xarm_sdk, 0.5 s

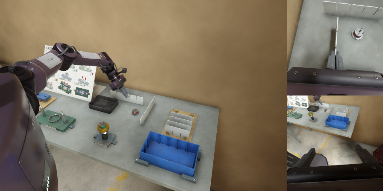R 363 -298 317, 26 78 -57, 95 -32 0, 110. L 496 627 53, 41 -38 -83, -68 -73 0, 1. Base. Camera 243 -303 735, 30 76 -58, 93 -37 0
right.set_servo_cartesian([363.4, -297.6, 317.4, 180.0, -55.0, 71.3])
right.set_gripper_position(850)
left.set_servo_cartesian([495.6, 626.9, 53.3, -180.0, -33.7, -43.1])
left.set_gripper_position(10)
base.move(0.0, 0.0, 0.0)

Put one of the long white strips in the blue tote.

right.set_servo_cartesian([363.0, -297.8, 317.5, 180.1, -55.1, 71.2])
left.set_servo_cartesian([501.1, 590.5, 128.7, -179.9, -33.7, -43.1])
left.set_gripper_position(0)
base.move(0.0, -0.1, 0.0)
